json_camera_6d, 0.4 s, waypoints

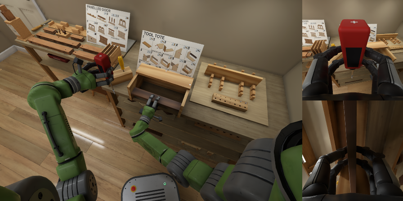R 30 -13 863, 40 -76 51, 0 56 83, 9, tips 18 -13 145, 18 12 146, -18 12 146, -18 -13 146. L -198 -132 605, 51 -48 72, 84 44 -30, 35, tips 19 25 146, 18 -25 145, -18 -25 144, -18 26 146. Base. Camera 1560, 0 -55 -83
{"right": {"position": [0.030, -0.013, 0.863], "rotation": [0.918, 0.332, -0.219, -0.002, 0.556, 0.831], "gripper": 0.009, "thumb": [0.018, -0.013, 0.145], "index": [0.018, 0.012, 0.146], "middle": [-0.018, 0.012, 0.146], "ring": [-0.018, -0.013, 0.146]}, "left": {"position": [-0.198, -0.132, 0.605], "rotation": [0.172, -0.760, -0.627, 0.844, 0.442, -0.304], "gripper": 0.035, "thumb": [0.019, 0.025, 0.146], "index": [0.018, -0.025, 0.145], "middle": [-0.018, -0.025, 0.144], "ring": [-0.018, 0.026, 0.146]}, "base": [0.000, 0.000, 0.000]}

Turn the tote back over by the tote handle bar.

{"right": {"position": [0.030, -0.018, 0.850], "rotation": [0.918, 0.331, -0.220, -0.032, 0.614, 0.789], "gripper": 0.000, "thumb": [0.018, 0.020, 0.123], "index": [0.018, -0.034, 0.109], "middle": [-0.018, -0.034, 0.110], "ring": [-0.018, 0.033, 0.110]}, "left": {"position": [-0.198, -0.132, 0.604], "rotation": [0.181, -0.760, -0.624, 0.837, 0.452, -0.308], "gripper": 0.020, "thumb": [0.019, -0.012, 0.128], "index": [0.017, 0.025, 0.115], "middle": [-0.019, 0.025, 0.110], "ring": [-0.019, -0.024, 0.117]}, "base": [0.000, 0.000, 0.000]}
